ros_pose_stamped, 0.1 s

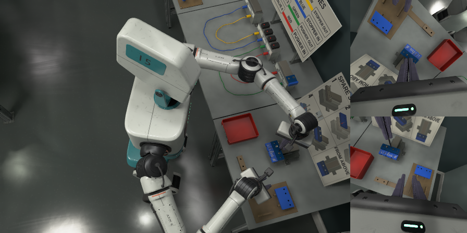R 497 -176 139, 44 32 -84, 59 -81 1, 24. L 559 -11 162, -1 0 -100, -95 31 1, 4. Base. Camera 205 -489 1432, -9 39 -92, 99 17 -3
right_pose: {position: {x: 0.4968, y: -0.1760, z: 0.1393}, orientation: {x: -0.912, y: -0.297, z: -0.270, w: 0.085}}
right_gripper: {position: 0.0242}
left_pose: {position: {x: 0.5587, y: -0.0114, z: 0.1617}, orientation: {x: 0.586, y: -0.810, z: -0.002, w: 0.003}}
left_gripper: {position: 0.0043}
base: {forward: 0.0000, left: 0.0000, turn_left: 0.000}

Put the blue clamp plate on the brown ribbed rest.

left_pose: {position: {x: 0.5598, y: -0.0133, z: 0.1617}, orientation: {x: 0.383, y: -0.924, z: -0.002, w: 0.002}}
left_gripper: {position: 0.0004}
base: {forward: -0.0002, left: 0.0000, turn_left: 0.000}
